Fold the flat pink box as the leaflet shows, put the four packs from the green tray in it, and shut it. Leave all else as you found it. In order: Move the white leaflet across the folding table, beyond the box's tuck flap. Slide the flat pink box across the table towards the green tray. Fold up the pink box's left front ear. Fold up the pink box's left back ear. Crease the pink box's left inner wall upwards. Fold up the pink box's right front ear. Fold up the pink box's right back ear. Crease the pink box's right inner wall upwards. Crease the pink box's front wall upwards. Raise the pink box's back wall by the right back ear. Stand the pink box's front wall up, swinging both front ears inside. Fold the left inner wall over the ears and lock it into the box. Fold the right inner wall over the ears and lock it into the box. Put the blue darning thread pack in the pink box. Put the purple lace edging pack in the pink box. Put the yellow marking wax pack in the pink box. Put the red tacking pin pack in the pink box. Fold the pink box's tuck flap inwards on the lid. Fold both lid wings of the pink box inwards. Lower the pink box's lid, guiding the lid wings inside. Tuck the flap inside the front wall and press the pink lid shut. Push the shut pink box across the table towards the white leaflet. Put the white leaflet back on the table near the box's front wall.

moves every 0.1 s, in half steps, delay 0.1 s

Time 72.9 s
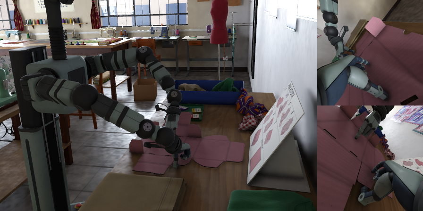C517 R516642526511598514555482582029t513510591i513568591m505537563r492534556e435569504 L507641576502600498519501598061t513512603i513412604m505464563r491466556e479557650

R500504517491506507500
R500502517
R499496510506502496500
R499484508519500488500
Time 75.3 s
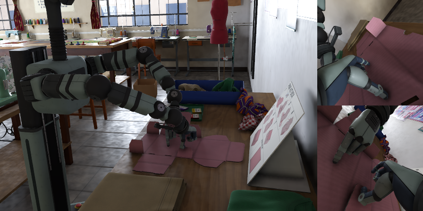C517 R524635556509599511558486581030t513510591i513568591m505537563r492534556e444562518 L507641575502600498518502598058t513510603i513415605m505464563r491466556e479557650

R454452450503494499500t500501500
R439488432502492501500 Lt503485504
R432512423502492501500
R428520421502490501500
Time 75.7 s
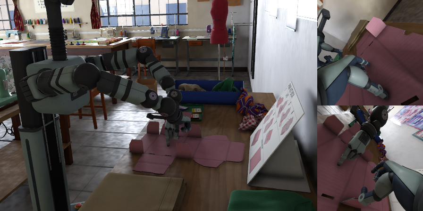C517 R516624547509599512555485582030t513510591i513568591m505537563r492534556e436552508 L507641576502600498518502598058t513510603i513415605m505464563r491466556e479557650

R428520421503490499500e449502441
R428520421503490499500e447506445 Lt503486503i501510502
R430520422500490500500e449506452 Lt502486503
R429520424500490500500e453506460
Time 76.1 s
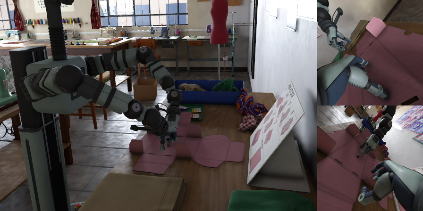C517 R501628530509598515549483585029t513510591i513568591m505537563r492534556e424551495 L507641575502600498518502598059t513511603i513415605m505464563r491466556e479557650

R436528430502492501500
R446542443502492501500
R464556464
R484560486
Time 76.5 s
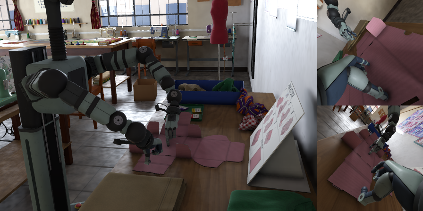C517 R488634516509598516543482588029t513510591i513568591m505537563r492534556e415553488 L507641575502600498518502598059t513512603i513416605m505464563r491466556e479557650

R496548501 Lt502484504
hold
R501506503
hold
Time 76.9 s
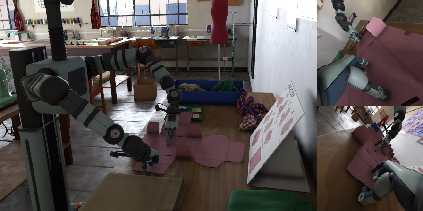C517 R486642514509598516543482589029t513510591i513568591m505537563r492534556e416558488 L507641575502600498518502598059t513511603i513416605m505464563r491466556e479557650

Lt502484504
hold
hold
Rt500499500 Lt503484504
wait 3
R503506510494500504500
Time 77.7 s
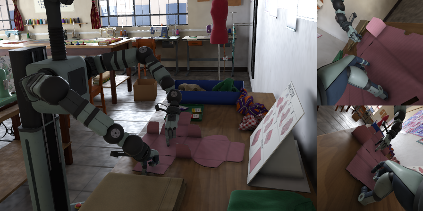C517 R486642514509598516543482589030t513510591i513568591m505537563r492534556e417558488 L507641575502600497518502598058t513511603i513416605m505464563r491466556e479557650

R507504517489500507500 Lt503484503
R506504519490500505500
R504502514497500501500
R501496509515500495500
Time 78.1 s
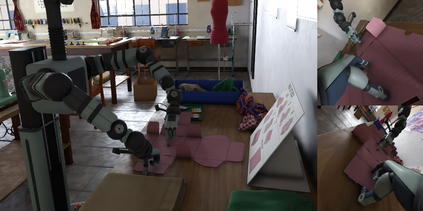C517 R486643516506599510543489590030t513510591i513568591m505537563r492534556e419556490 L507641575502600498518502598059t513511603i513416605m505464563r491466556e479557650

R501492504527498489500t500501500
R499490502535498485500 Lt502484504
R499486502536500483500
R501482504533500484500t500503499 Lt502483504
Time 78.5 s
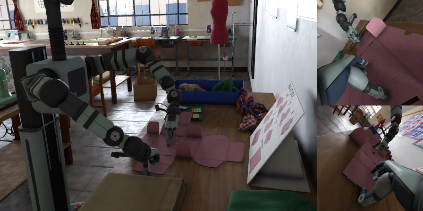C517 R486641517512596525541472587031t512508591i513568591m505537563r492534556e415561487 L507641575502600498518502598059t513511603i513416605m505464563r491466556e479557650

R500478506528500487500
R504472512519500490500
R508468520510500495500t501504499
R512460532497500501500
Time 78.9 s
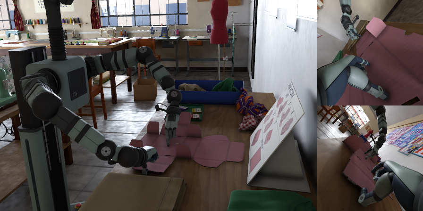C517 R486637516521588542538453580032t512508591i513568591m505537563r492534556e410569483 L507641575502600497518502598059t513511603i513416605m505464563r491466556e479557651

R514458543487498508500
R518462557477498511500t501505498
R518474557474498514500 Li502509502
R506494519479498512500t501505498 Lt502483504
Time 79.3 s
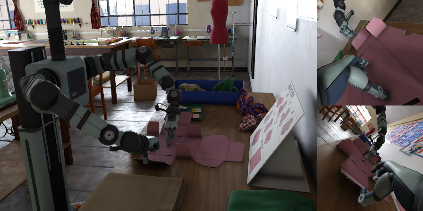C517 R488629521518592534540462583031t513509591i513568591m505537563r492534556e412558485 L507641575502600497518502598057t513511603i512418606m505464563r491466556e479557651

R490516473488500509500t500502499
R483542447
R483558452t500497501 Lt501485503
R492560476497500501500 Lt501486503
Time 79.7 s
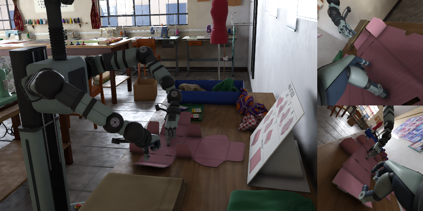C517 R487631519512596524541473587026t513514590i513568591m505537563r492534556e414554487 L507641576502600498518502598056t513509604i513417605m505464563r491466556e479557650

R501550503496500501500t500497501 Lt501487503
R508528524e516514508 Li501508501
R511502536e513502507 Li501507501
R514458539503500499500e499482502
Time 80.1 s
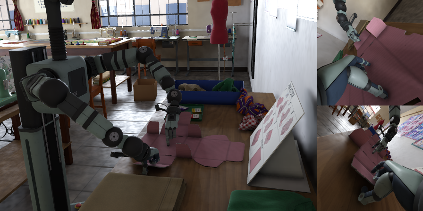C517 R487641517511597523542475587029t513511591i513568591m505537563r492534556e416560487 L507641575502600498518502598056t513510604i513417606m505464563r491466556e479557650

R514422539505500498500 Lt501487503
R516406546505500498500
R520408558 Li501508502
R526418571 Lt501487503
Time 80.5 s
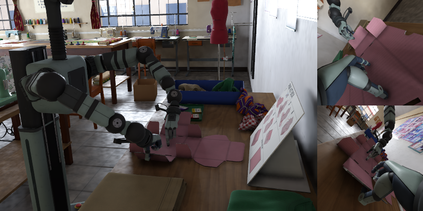C517 R489628525513596525541472587030t513510591i513568591m505537563r492534556e414553487 L507641575502600497518502598057t513510603i513417605m505464563r491466556e479557650

R528432582
R528452588t499500499
R527462584 Li501507501
R512448532495500502500
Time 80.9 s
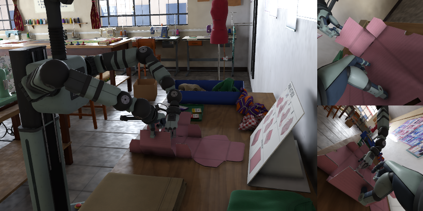C517 R494614541512596525541472587030t513510591i513568591m505537563r492534556e418545492 L507641575502600497518502598057t513510603i513418606m505464563r491466556e479557650

R491434482492504504500 Lt500488503i500506501
R469456485494522504500e452466485
R457496521496540505500e452480479
R451520548496552505500 Li501506501
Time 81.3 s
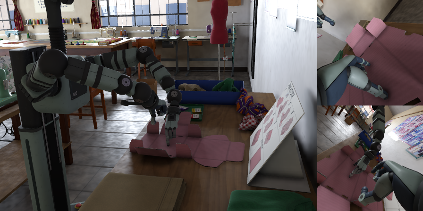C517 R493604544512597521547476585029t512510591i513568591m505537563r492534556e414538494 L507641575502600497518502598057t513510603i513418606m505464563r491466556e479557650

R450528558497556503500
R448530562497558503500t501500500
R449530560497558503500
R449536560497558503500 Lt501489502i502506501
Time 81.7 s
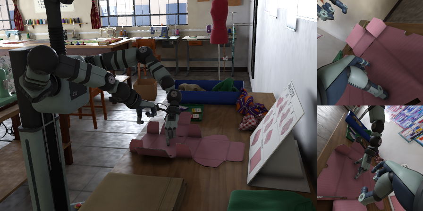C517 R482609555515598513576480561029t513510591i513568591m505537563r492534556e409534493 L507641575502600497518502598057t512510603i512418605m505464563r491466556e479557650

R450544558499554502500
R457564549500542500500
R468586535500530500500 Li501507502
R481600517500516500500 Lt501488503
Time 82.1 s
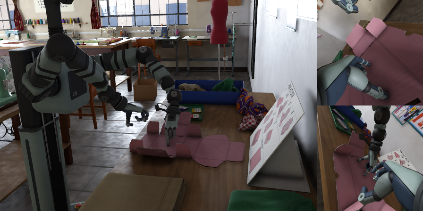C517 R472619566517598506594482530029t513510591i513568591m505537563r492534556e422528508 L507641575502600497518502598057t512511603i513417605m505464563r491466556e479557650

R494600504 Li502508502
R501586496
R501566496e521570484
R501538498e508542488 Li501507501
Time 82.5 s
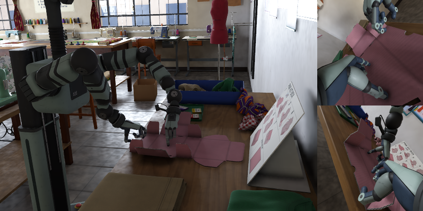C517 R470638568518598505596482523029t513510591i513568591m505537563r492534556e436542513 L507641575502600498518502598057t513510603i513418606m505464563r491466556e479557650

R503514499e502518494
Re501506498 Li501506501
Rt499500500
hold
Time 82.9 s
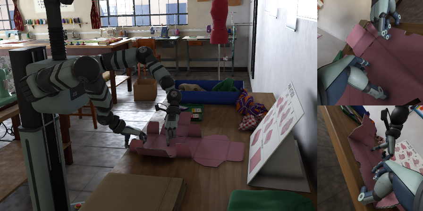C517 R470643568518598505596482523029t514511591i513568591m505537563r492534556e437547512 L507641575502600497518502598057t512511603i513418605m505464563r491466556e479557650

Rt499499500
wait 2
Lt501489503
hold
Li501507501
Rt499500500
hold
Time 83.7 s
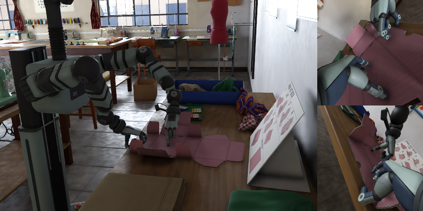C517 R470643568518598505596482523030t513510591i513568591m505537563r492534556e437547512 L507641575502600497518502598057t513510603i513417605m505464563r491466556e479557650

hold
Rt498500500 Li502508502
R503504499500500500500
R506504500498500506500
R511504498495500513500
R515504499496500511500t499499500 Lt502490502
R514502496
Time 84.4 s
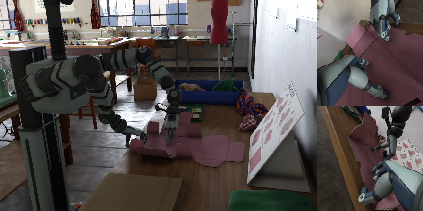C517 R471643568513599503596487523029t512510591i513568591m505537563r492534556e438545514 L507641575502600497518502598057t513510603i513418606m505464563r491466556e479557650

R505498498502498488500 Lt501490502
R501494498507498473500 Li501507501
R498492499509498469500t500501500e479558439 Lt501490502
R499492497507500475500e476562441 Lt501491502
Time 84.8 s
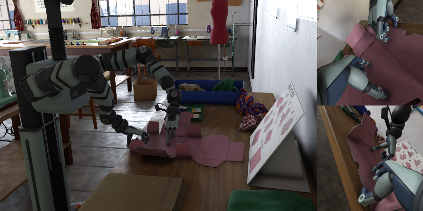C517 R472643568519598505595480524031t512509591i513568591m505537563r492534556e437547511 L507641575502600497518502598057t513511603i513418606m505464563r491466556e479557650

R499494502505500479500e480570455 Lt501492502
R500492500505500479500t500501500e485576465 Lt501493501
R501488498505500479500e486586474
R501484496504500476500e485600482 Lt501494501
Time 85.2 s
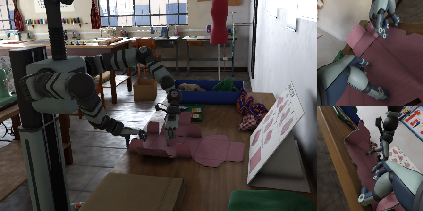C517 R472641568535593509591464523030t512510591i513568591m505537563r492534556e433561501 L507641575502600497518502598058t513511603i513418605m505464563r491466556e479557650

R505478493503502480500 Li501508502
R510474491503502486500
R517466495 Lt501496500
R522464497
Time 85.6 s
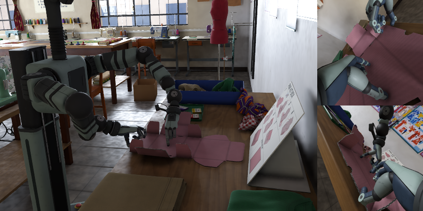C517 R473636567546588511585452521030t512510591i513568591m505537563r492534556e431574498 L507641575502600498518502598057t513511603i513418606m505464563r491466556e479557650

R527464497499500504500
R530468494499500508500e497372520 Lt501494501i501507501
R536472489499500510500e498374535 Lt500494501i501506501
R540478484497500514500
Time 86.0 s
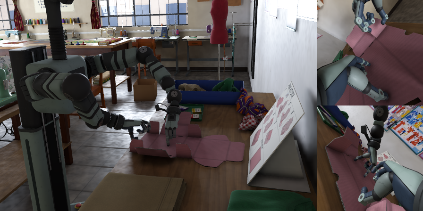C517 R478629566545588511586453521030t512510591i513568591m505537563r492534556e430555500 L507641575502600497518502598058t513511602i513418606m505464563r491466556e479557650

R542482483497502516500
R544488484497502516500 L494526506i501506501
R533474491496500518500
R513446498496500524500
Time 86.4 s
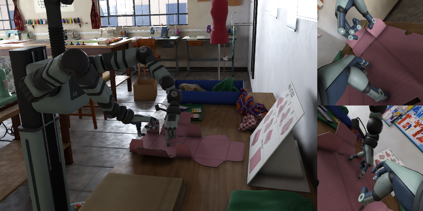C517 R487625563537593509590462522030t512510591i513568591m505537563r492534556e429539507 L507641575502600497518502598058t513511602i513417605m505464563r491466556e479557650

R499442502495502521500 Lt501494501
R496468501
Li501507501
Lt502495501
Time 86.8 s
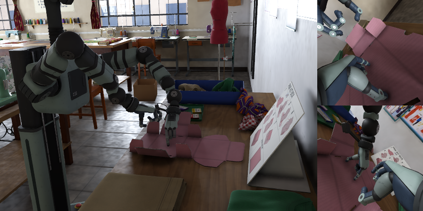C517 R487616563525597506594475523030t512510591i513568591m505537563r492534556e425526512 L507641576502600498518502598058t512511602i513417605m505464563r491466556e479557650

Li501508502
hold
Li501508502
hold
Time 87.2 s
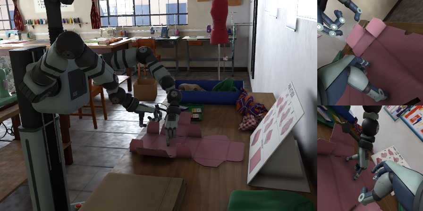C517 R488617563525597506594475523030t512510591i513568591m505537563r492534556e425526512 L507641575502600498518502598058t513511602i513417606m505464563r491466556e479557650

hold
Lt502495501
Li501507501
hold
hold
Lt503495501
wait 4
Li501508502
hold
Lt503495501
hold
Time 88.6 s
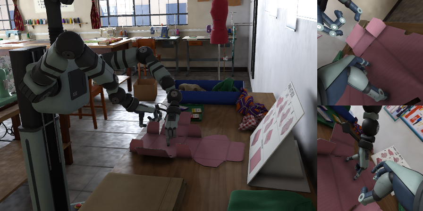C517 R487617563525597506594475523030t512510591i513568591m505537563r492534556e425527512 L507641575502600497519502598058t513511602i513418606m505464563r491466556e479557650

Li501507501
hold
Li501506501
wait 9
Li500506501
hold
hold
hold
hold
hold
hold
hold
Li501507501
hold
hold
hold
Li501508502
hold
hold
hold
hold
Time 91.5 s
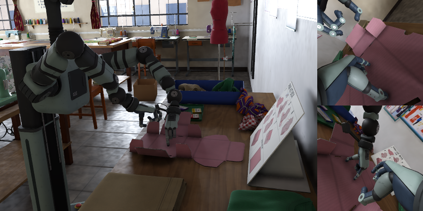C517 R487617563525597506594475523030t512510591i513568591m505537563r492534556e425527512 L507641575502600497519502598058t513511602i513417605m505464563r491466556e479557650

hold
hold
Li501507501
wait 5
R471526509501500504500
R442552520499500508500 Li500508502
R427564525499500510500
R432564523497500508500 Li501508501
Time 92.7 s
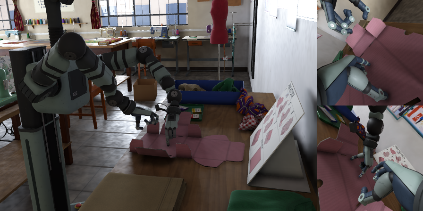C517 R482622565522597506595477523030t512510591i513568591m505537563r492534556e427528514 L507641575502600497519502598058t513511602i513417605m505464563r491466556e479557650

R447570517498500506500
R464576511498500506500 Li501507501
R483570505
R496556501e523560489
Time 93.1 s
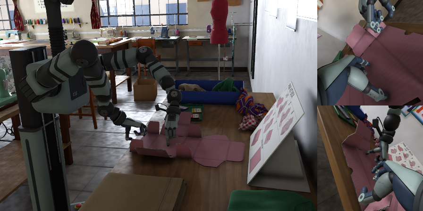C517 R470636568517598504596482523030t512510591i513568591m505537563r492534556e436536519 L507641575502600498519502598058t513511602i513417605m505464563r491466556e479557650

R501532498 Li501508502
hold
hold
Rt500499500
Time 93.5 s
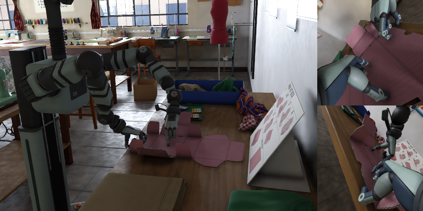C517 R470643568517599504596483523029t513511591i513568591m505537563r492534556e439543518 L507641575502600497519502598058t513511602i513418606m505464563r491466556e479557650

hold
Li501507501
hold
Li501506501
Rt501498500
hold
R503506499500500500500
R510506497500500506500
R517506495498498512500
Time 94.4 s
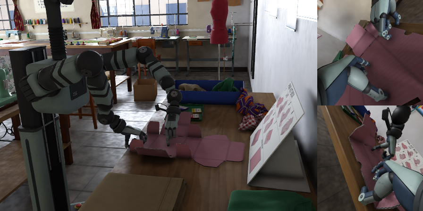C517 R470643568516599504596483523029t513510591i513568591m505537563r492534556e439543518 L507641575502600498519502598058t513511602i513417605m505464563r491466556e479557650

R519506494497498509500 Li501507501
R515504495t499499500
hold
hold
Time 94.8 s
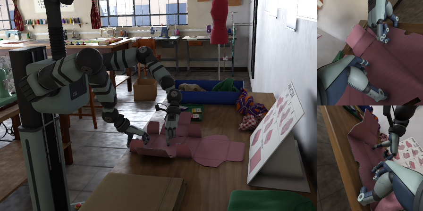C517 R472643568510599502597490524031t514509591i513568591m505537563r492534556e438541519 L507641575502600498519502598058t513511602i513417605m505464563r491466556e479557650

R503504497t498500500 Li501508502
Rt498501500
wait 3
Rt497502499
hold
Li501507501
hold
hold
Rt497501500
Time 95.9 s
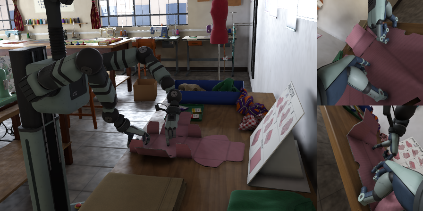C517 R472643568510599503597490524030t513510591i513568591m505537563r492534556e439541519 L507641575502600498519502598058t513511602i513417605m505464563r491466556e479557650

hold
hold
hold
Li502508502
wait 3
Rt497502499 Li501508501
hold
Li501507501
hold
Li501508502
Rt497501500
hold
R506502496501502498500
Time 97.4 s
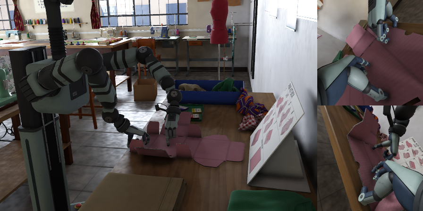C517 R472643568510599503597490524029t513510591i513568591m505537563r492534556e439541519 L507641575502600498518502598058t513511602i513417606m505464563r491466556e479557650

R506500494500510494500
R505500491500516487500 Li501507501
R505500491502520484500
R505498491502520482500 Li501506501
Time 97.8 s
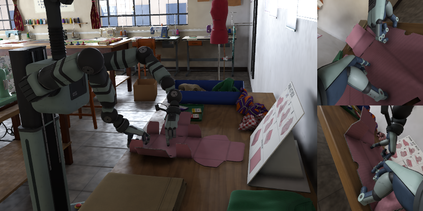C517 R472643567514599502597486518030t513510591i513568591m505537563r492534556e440542521 L507641575502600497519502598058t513511602i513418606m505464563r491466556e479557650

R505496493502514477500t496501499
R504494495503506469500
R503494497503500467500t496502499
R501492496503500469500 Li502507501
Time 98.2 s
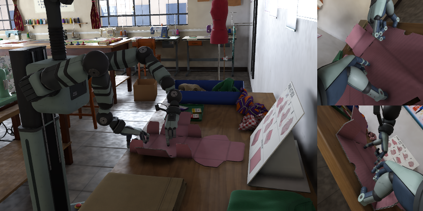C517 R473642566529596502595471508030t513509591i513568591m505537563r492534556e443545525 L507641575502600498518502598058t513511602i513417605m505464563r491466556e479557650

R503492499501500473500
R502488501500500477500
R504484499500500483500 Li502508502
R505484498501500490500
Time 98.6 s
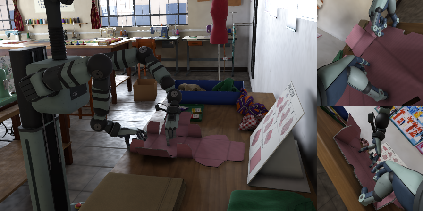C517 R473640566546589503589454507030t512510591i513568591m505537563r492534556e445548529 L507641575502600498518502598058t513511602i513417605m505464563r491466556e479557650

Lt503495501
Rt498502499
hold
R504496499499500497500t499502499
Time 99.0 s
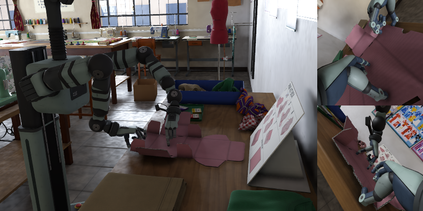C517 R473639566549587504587451507030t511510591i513568591m505537563r492534556e445548530 L507641575502600498518502598057t513511602i513417605m505464563r491466556e479557650

hold
hold
Rt500503499 Li503508502
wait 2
Rt500502499
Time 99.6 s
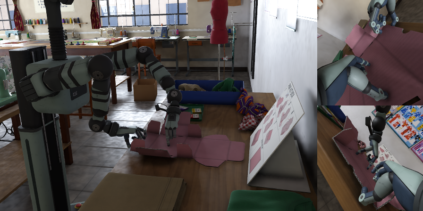C517 R473638566550587504586450507029t512511591i513568591m505537563r492534556e445549529 L507641575502600498518502598057t514511602i513417606m505464563r491466556e479557650

R506496500
Li502507501
hold
Li502506501
hold
Rt500501499
Li502507502
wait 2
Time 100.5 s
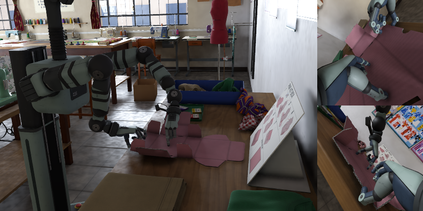C517 R473639566550587504586450507029t513510591i513568591m505537563r492534556e445548529 L507641575502600498518502598057t514511602i513417606m505464563r491466556e479557650

hold
hold
Li502506501
hold
Li502505501
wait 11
Rt500500499e500482523
hold
Re500478536
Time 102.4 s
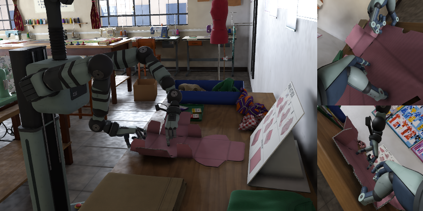C517 R473639566550587504586450507029t513510591i513568591m505537563r492534556e446547531 L507641575502600498518502598057t514510602i513417605m505464563r491466556e479557650

hold
R504492499501498498500
R506486496501496496500
R509482493
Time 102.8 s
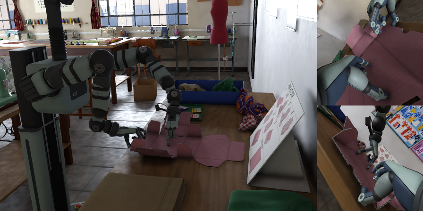C517 R473638566550587504586450507030t513510591i513568591m505537563r492534556e446544537 L507641575502600498518502598057t513510602i513417605m505464563r491466556e479557650

R513482494501500503500
R517476493500500506500t498502499
R526466492500500506500
R534462493498500506500
